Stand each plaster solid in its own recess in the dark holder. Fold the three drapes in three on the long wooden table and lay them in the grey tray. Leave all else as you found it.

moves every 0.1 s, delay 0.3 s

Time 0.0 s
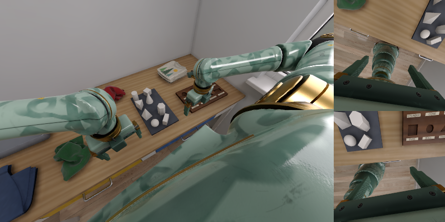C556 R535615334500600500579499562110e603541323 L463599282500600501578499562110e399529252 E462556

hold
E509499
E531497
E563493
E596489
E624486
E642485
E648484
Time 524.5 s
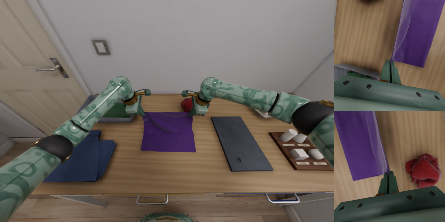C546 R534618357480596520500480598002e596555296 L468616357525595519500520402002e414582289 E500546

R501504493501500499500 L500505494501499501500
R501507489502501498500 L500508490502499502500
R501509487502501498500 L500510487503499502500
R501510486502500498500 L501510486503500502500
R500510485503500498500 L500511486502500502500
R500510485503500498500 L500511486502500502500
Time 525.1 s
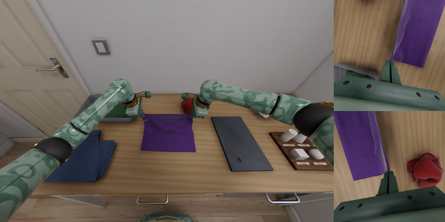C546 R534620354482596522500478598002e598556295 L468619354522595521500522402002e412585286 E500546

R500511485503500499500 L500511486503500501500
R500510486 L501512485503500500500
R500510485502500500500 L500512486503500500500
R500510485503500500500 L500511486502500500500
R500511486503500500500 L500511486502500500500
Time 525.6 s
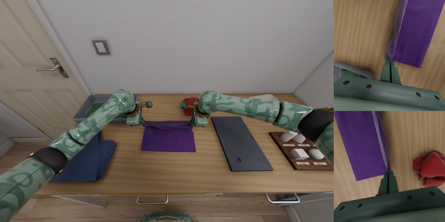C546 R534626347485595527500473596002e601559292 L468625347520594526500527404002e409590280 E500546

R500511486503500500500 L500511486503500500500
R500510486503500500500 L500511487503500500500e496511484
R500510485503500500500 L501511486504500500500
R500511486504500500500 L501512486504500500500
R500511486505500500500 L500512486505500500500
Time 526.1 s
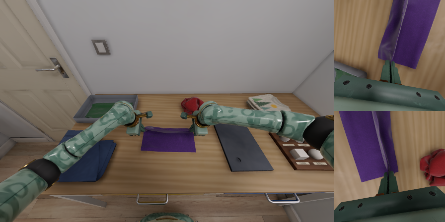C546 R534631339485594531500468595002e604563288 L468631340519593531500532405002e406595272 E500546

R500511486506500501500 L500511487506500500500
R500511486507500501500 L500511487507500500500
R500511487507500500500 L500512487507500500500
R500512487507500500500 L500512486507500500500
R500512487507500500500 L501511487507500499500
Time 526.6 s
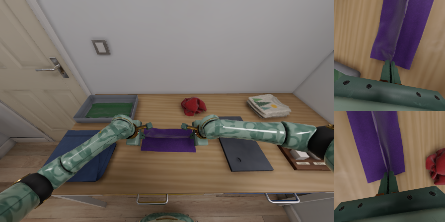C546 R534637332485591539500460592002e607569284 L468637333519590539500540408002e403599263 E500546

R500509489506500500500 L500509489506500499500
R500506492505500500500 L500507492505500500500
R499503496
hold
R500500500
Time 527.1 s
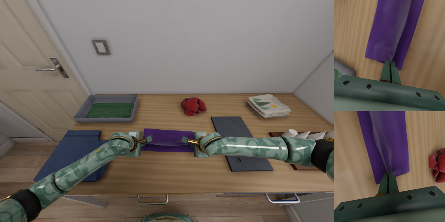C546 R534643326485585550500450586002e608575279 L468643327520584550500551414002e400602254 E500546

hold
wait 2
R500499498499501500510 L500499498499500500510
R500499497497501500517 L500499497497501500517
R500498496494500500500 L500498495493501500500
R500498495490500500511 L499498495489500500511
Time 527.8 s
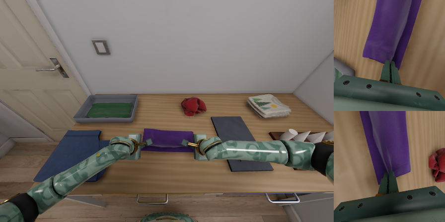C546 R534644326485585551500449586003e608575278 L468644327519584551500552414002e400602254 E500546

R501498494486500500500 L500499494486499500500
R501499493484500500510 L500499494485500500510
R500497494484500499500 L500497493484500500500
R499495494484500498508 L500495494483500502508
R498492494484500497500e489485517 L503492495484499505500
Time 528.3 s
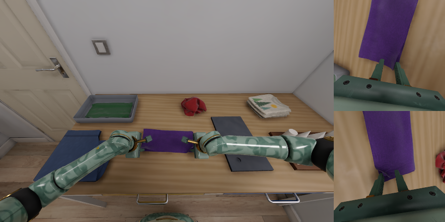C546 R534643323485592536501464593040e608571282 L468643324520591535500536407040e401600259 E500546

R497489494486501494500 L505489496486499508500
R497489496489501492500 L507489498489499510500
R496490497492501491500 L507490500492499511500
R497493499495500493500 L506493500495499510500
R498496500497500496503 L504496500498500506503
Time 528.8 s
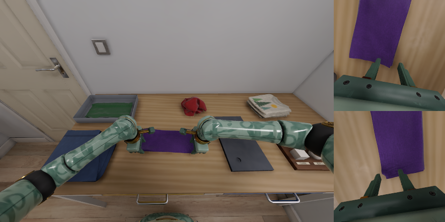C546 R533639320491599510500490599048e602564290 L469639321512599510500510400048e408596272 E500546

R499499499499500498500 L502498500499500503500
L500499500500500501500
hold
hold
hold
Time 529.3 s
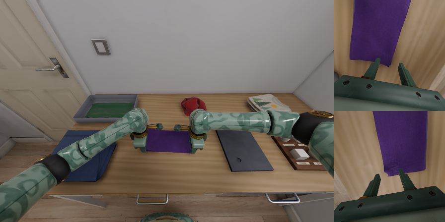C546 R532637320500600503500497600051e597562294 L472637322500600503500503400051e413593279 E500546

hold
R500503500 L500503499
R500506499 L500507499
R500511499 L500511498
R500514499 L500513498
R499515499 L501515498
R499514499500500500500 L501514499
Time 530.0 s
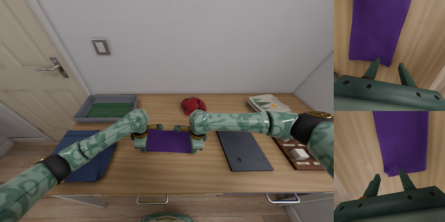C546 R532639320500600503500497600051e597563293 L472639322500600503500503400051e413594277 E500546

R500511499 L500511499
R500507500 L500507499
R500503500500500500500 L500503499
hold
hold
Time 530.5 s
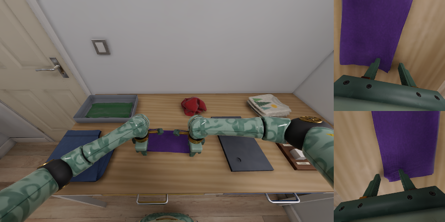C546 R532646319500600503500497600051e595567292 L472646321500600503500503400051e414597275 E500546

L500500499499500500500
R500500500
R500501500 L500501500
R500501499
R500501499 L500501500
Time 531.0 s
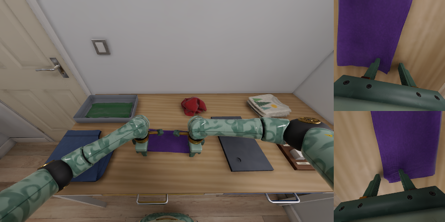C546 R532646320500600503500497600051e595567292 L472646321500600502500502400051e414597275 E500546

R500501500 L500501500
R500501500500500500494 L500502500500500500494
R500501501 L500502501
R500500502500500500494 L500501502500500500494
R500500503 L500501502
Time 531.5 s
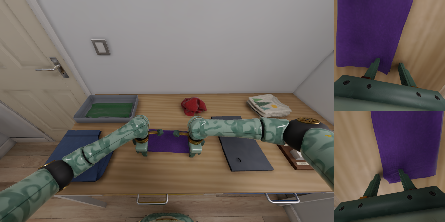C546 R532647319500600503500497600046e595568292 L472647321500600503500502400046e415597275 E500546

R500500503500500500493 L500501502500500500495
R500501502 L500502503
R500501502500500500496 L500502503500500500495
R500501503 L499501503
R500501503500500500494 L499501502500500500493
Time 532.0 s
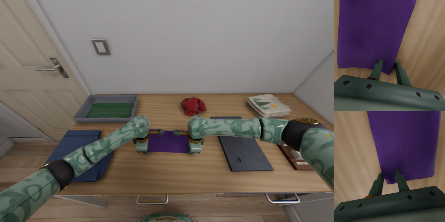C546 R532648321500600503500497600033e594568293 L472648322500600503500503400035e415597276 E500546

R500501503 L500501503
R500501503500500500496 L500501503500500500495
R500501504 L500501503
R500501503500500500494 L500501503500499500494
R500501503 L500501503
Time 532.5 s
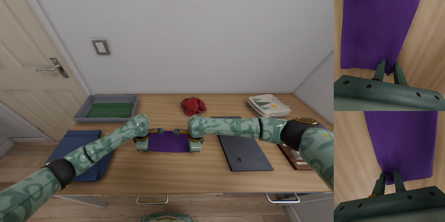C546 R532648323500600503500497600019e594568293 L472648324500600503500503400019e416597276 E500546

R500501503500500500496 L500501503500500500495
R500501503 L500501503
R500501503500500500495 L499501503500500500494
R500501502500500500495 L499501502500500500494
L500501501500500500494
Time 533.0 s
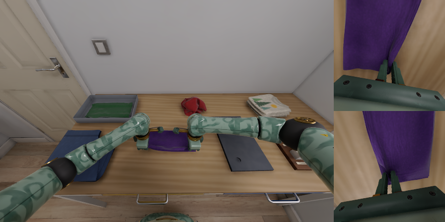C546 R532648324500600503500497600011e593568293 L472648326500600503500503400013e417596277 E500546

L500501500500500500494
L500502500500500500494
hold
L500501500
hold
R501502500
hold
R501501500
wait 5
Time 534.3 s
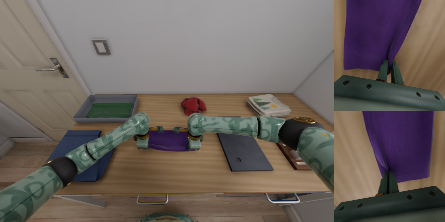C546 R532648325500600503500497600003e593568293 L472648326500600503500503400011e417596277 E500546

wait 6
L499502500
hold
L500501500
R500502500
hold
hold
R501501499
hold
hold
L499502500
hold
R500502500 L499501500
hold
hold
R501501500
L500502500
hold
hold
L500501500
hold
hold
hold
hold
L499502500
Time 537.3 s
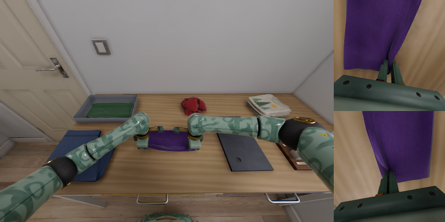C546 R532648325500600503500497600003e593568294 L472648326500600503500503400011e417596277 E500546

hold
R500502499 L500501500
hold
hold
R501501500
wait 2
R501500497499500500509
R501499495499500500525
R501499493499500500500
R500498492500500500514
R500498492
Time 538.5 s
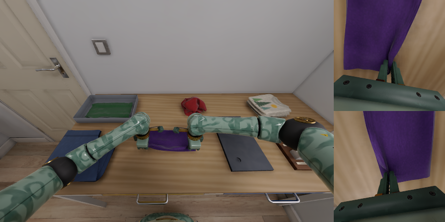C546 R532647324500600502500498600028e593568293 L472648326500600503500503400011e417596277 E500546

R500498493501500500508
R500499494502500500500
R500500496502500500500
R500501498502500500500
R500501500
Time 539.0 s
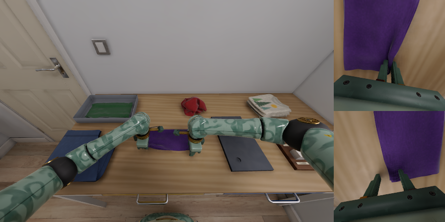C546 R532647320500600504500496600050e595568292 L472648326500600503500503400011e417596277 E500546

hold
hold
hold
R500496501499500500500
R500492502498499500500
R500492505498499500500
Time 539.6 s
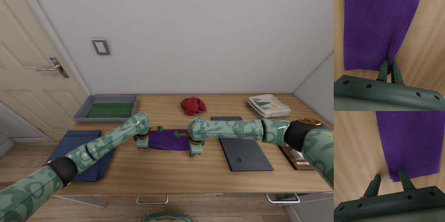C546 R532647320500600506500494600050e596568292 L472648326500600503500503400011e417596277 E500546

R500496507
R500500508
R500503507
R500505503
R500505501
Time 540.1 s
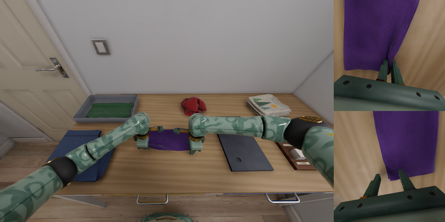C546 R532645322500600503499497600050e595566293 L472648326500600503500503400011e417596277 E500546

hold
R500501500
hold
hold
hold
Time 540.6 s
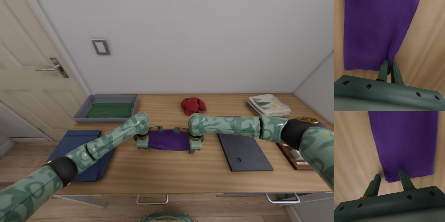C546 R532647323500600503499497600050e594567293 L472648326500600503500503400011e417596277 E500546

R500501499
R500502499
R500502500
R500502501
R500502500
R500502500
R500502500
R500502500
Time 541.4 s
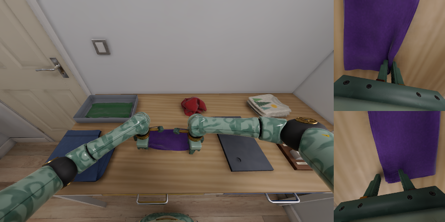C546 R532648323500600503499497600050e594568293 L472648326500600503500503400011e417596277 E500546

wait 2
R500502500500500500500
R500502500501500500500
R500502499502500500500
R500502499502500500500
R500502499502500500500
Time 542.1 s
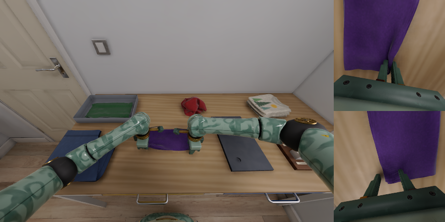C546 R532648324500600505500495600049e594568293 L472648326500600503500503400011e417596277 E500546

hold
hold
hold
R500503500500500500496
R500502501
R500502503500500500491
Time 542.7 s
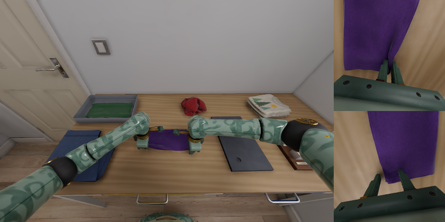C546 R532648324500600507500493600049e594568293 L472648326500600503500503400011e417596277 E500546

R500501505
R500501505500500500495
R500501504
R500501503500501500493
R500501503
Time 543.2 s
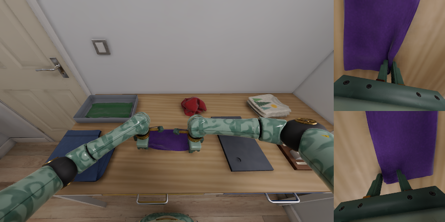C546 R532648325500600506499494600035e594568293 L472648326500600503500503400011e417596277 E500546

R500502502501500500496
R500502503
R501501502501500500494
R501501503501500500500
R501502502501500500495
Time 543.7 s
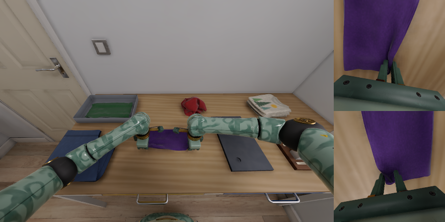C546 R532648326500600507500493600026e593568293 L472648326500600503500503400011e417596277 E500546

R500502503501500500500
R500502503501500500494 L499502500
R501502503502500500500
R501502502502500500497
R501501503
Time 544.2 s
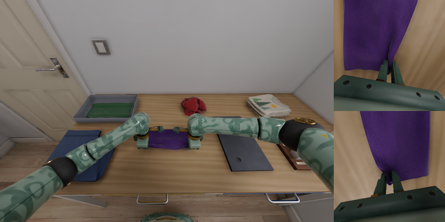C546 R532648328500600509500491600012e593569293 L472648326500600503500503400011e417596277 E500546

R501502503501500500495
R501502502500500500495
hold
R501502500
hold
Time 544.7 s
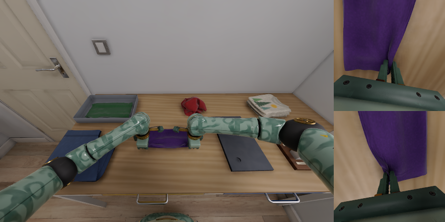C546 R532648329500599512500488599005e593569293 L472648326500600503500503400011e417596278 E500546

hold
R501500500 L499499500501500500500
R501497501501500500500 L499496500503500500500
R501493501 L499492501504499500500
R501490501502500500490 L500489502505499500500
R501488502503500500500 L500487503505500500500
R501488503503500500500 L500488504505500500500
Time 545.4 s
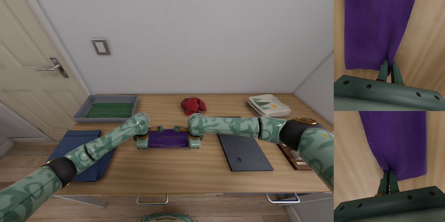C546 R532647329500599512500488599003e594568293 L472647326500600506500506400011e415596277 E500546

R500488503503500500500 L500488505505500500500
R500488503503500500500 L500488506505500500500
R500488504503500499500 L500488506505500500500
R500488504504500500500 L500489506505500500500
R499489504504500500500 L500489506505500500500
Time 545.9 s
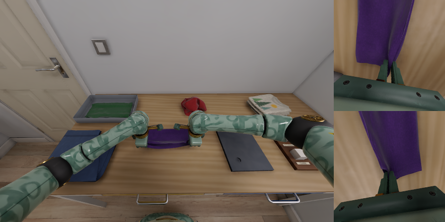C546 R532641330500599517500483599002e596565293 L472640328500599514500514401011e414595277 E500546

R500489504504500500500 L500489506505500500500
R500491503503500500500 L500491504504500500500
R500493502502500500500 L500493503503500500500
hold
R500499500501500500500
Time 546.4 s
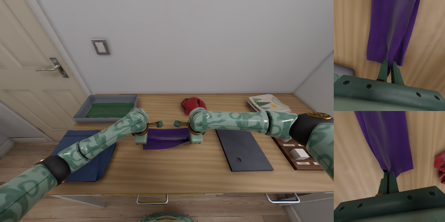C546 R532635332500597523500477597002e597562293 L472635332500597523500523403011e413593278 E500546

hold
hold
R500502499499500500500 L500502498499500500500
R500505498 L500504497498500500500
R500508496498500500500 L500507494496500500500
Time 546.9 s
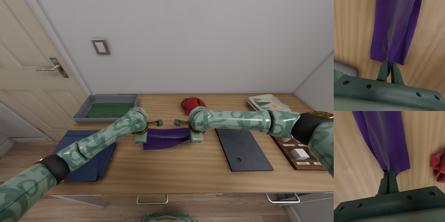C546 R532634333500597525500475597002e597562293 L472633332500597525500525403011e412593278 E500546

R500510494497500500500 L500509492495500500500
R500511494496500500500 L500510492495500500500
R500511495496500500500 L500510492495500500500
R500511495496500500500 L500510492494500500500
R500512495497500500500 L500510492494500500500
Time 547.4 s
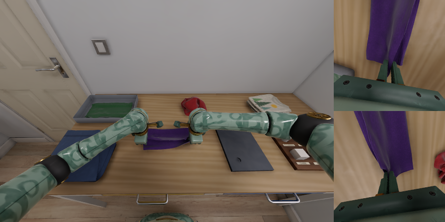C546 R532637331500598521500479598002e596564293 L472637330500598519500519402011e413594278 E500546

R499512496497500500500 L500510493495501500500
R500511496497500500500 L500510493495501500500
R500509497497500500500 L500509495496500500500
R500506498498500500500 L500506496497499500511
R500503499 L501503495498500500500
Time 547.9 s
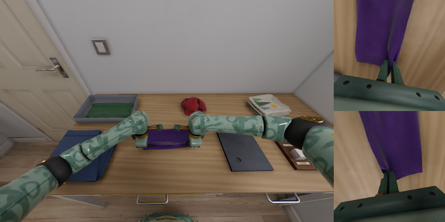C546 R532644329500599515500485599002e595567293 L472642326500600509499509400011e414595277 E500546

L500501494499500500514
L500500492
L500499492500500500511
L500498493
L501496496500500500503
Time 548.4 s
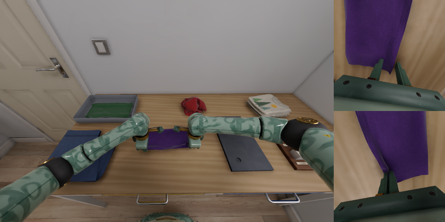C546 R532646328500599512500488599002e594568293 L472645323500600505500505400036e414596276 E500546

L501496500
L502497504
L502498505
L502499505
L501500503
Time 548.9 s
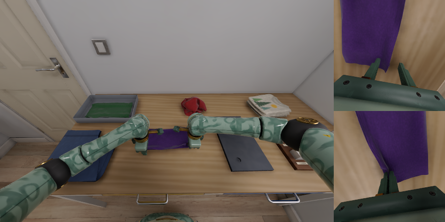C546 R532646328500599512500488599002e594568293 L472644321500600505500505400050e413595276 E500546

hold
hold
L502502500
L503505500
L503507500
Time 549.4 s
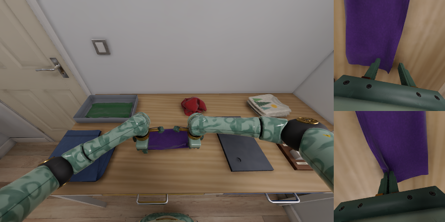C546 R532646328500599512500488599002e594568293 L473643323500600505500505400050e414595277 E500546

L502506500
L501504500
L500503500
hold
hold
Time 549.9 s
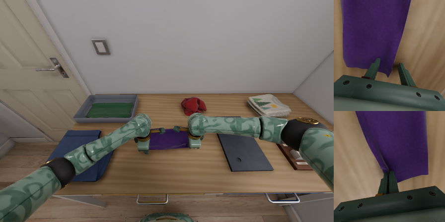C546 R532646328500599512500488599002e594568293 L474646323500600505500505400050e416596277 E500546

hold
L500500499
L500501499
L500502500
L500503500
L500503500
L501502500
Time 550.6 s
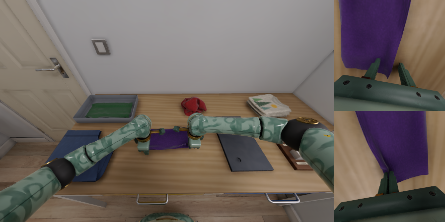C546 R532646328500599512500488599002e594568293 L474647323500600505500505400050e416596276 E500546

L501502501501500500495
L500503502
L500503502501500500494
L500502503
L500501504501499500494
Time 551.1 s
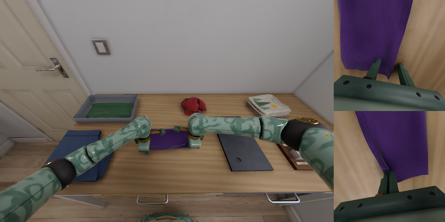C546 R532646328500599512500488599002e594568293 L474648324500600506500506400046e416597276 E500546

L500501505
L500501504500500500493
L500502503
L500502503501500500496
hold
